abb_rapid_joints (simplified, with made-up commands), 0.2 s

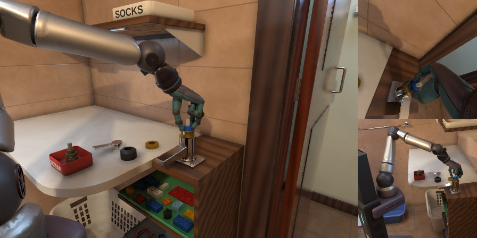R joints -33 45 -88 109 -121 -38 160, 463 -275 118, 1 -3 -100, 54 -84 3, 21, tips 14 25 124, 24 60 124, 7 63 124, -10 43 56, -22 42 51. Torso joints 567. Base. Camera -158 -273 327, 96 4 -29, 4 -100 -1
MoveAbsJ [-32.9,45.3,-88.4,108.9,-120.6,-38.4,160.2], v10, fine, tool0;
g_MoveTo 21.1;
Set_thumb [13.8,25.3,124.2];
Set_index [23.7,59.8,124.3];
Set_middle [6.7,62.9,124.3];
Set_ring [-10.2,43.1,55.9];
Set_little [-22.0,42.1,50.8];
Set_torso [566.8];
Set_base [0.0,0.0,0.0];

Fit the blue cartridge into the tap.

MoveAbsJ [-32.8,45.3,-88.3,109.0,-120.7,-38.3,160.2], v10, fine, tool0;
g_MoveTo 25.0;
Set_thumb [13.8,24.7,124.2];
Set_index [23.8,62.2,124.8];
Set_middle [7.0,65.5,124.7];
Set_ring [-10.3,43.4,55.8];
Set_little [-21.3,41.3,51.5];
